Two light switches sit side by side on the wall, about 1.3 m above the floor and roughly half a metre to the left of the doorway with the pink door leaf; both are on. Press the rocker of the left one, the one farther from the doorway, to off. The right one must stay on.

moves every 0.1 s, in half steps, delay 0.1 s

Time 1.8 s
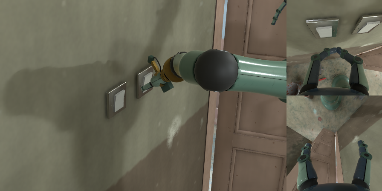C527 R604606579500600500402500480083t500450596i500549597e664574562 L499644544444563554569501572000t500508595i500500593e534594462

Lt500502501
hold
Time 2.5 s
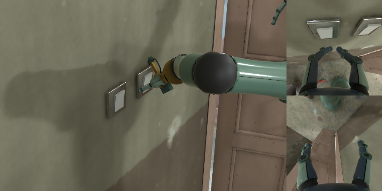C527 R604606579500600500402500480083t500451596i500549597e664574562 L498644544443562554569500573007t500509596i500492597e534595462

hold
L500500497
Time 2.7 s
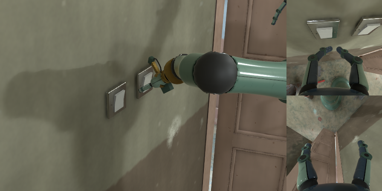C527 R604606579500600500402500480083t500450596i500549597e664574562 L499644544443562554569500573007t500509596i500492597e534595462

L487510499
L473520503
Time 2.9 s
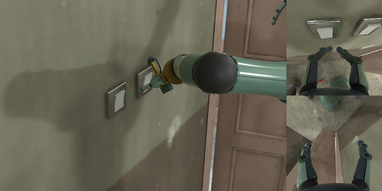C527 R604606579500600500402500480083t500451596i500549597e664574562 L498645544442562554569500573007t500509596i500492597e534595462

L462528507
L457530510
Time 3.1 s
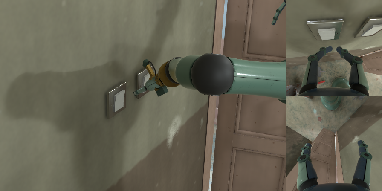C527 R604606579500600500402500480083t500450596i500549597e664574562 L494648544443562554569500573007t500509596i500492597e533597463

L460522513
L467514511
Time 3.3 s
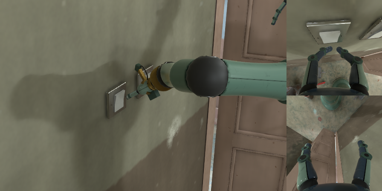C527 R604607579500600500402500480083t500450596i500549597e664574562 L489651546443562554569500573007t500509596i500492597e531599466

L475506510
L484500510
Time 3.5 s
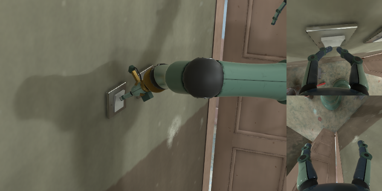C527 R604606579500600500402500480083t500450596i500549597e665574562 L485653548443562554569500573007t500509596i500492597e530601468

L492498506
L500498500
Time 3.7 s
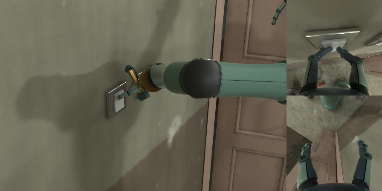C527 R604606579500600500402500480083t500450596i500549597e665574562 L483653549443562554569500573007t500509596i500492596e529602470

L516498490
L530498481i500499501
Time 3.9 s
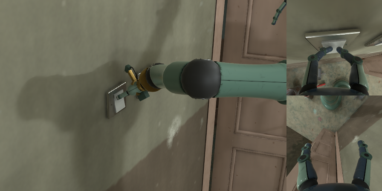C527 R604606579500600500402500480083t500450596i500549597e665574562 L483653549443562554569500573006t500509596i500492596e529603470

L526496483
hold
